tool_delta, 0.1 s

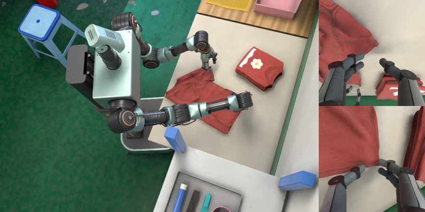R 196 1653 519, 9 96 27, 57 -27 77, 30, tips 0 -24 146, 12 23 147, -12 22 147. L 36 1628 739, 21 96 -19, 58 3 81, 35, tips 0 26 146, 12 -25 147, -12 -26 147. Base. Camera 1695, -15 94 30, 99 16 0

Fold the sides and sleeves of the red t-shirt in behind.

R505501502503500503499t500500500i500499500m500499500 L506495506501501500499t500499500i500501500m500501500 B500500500
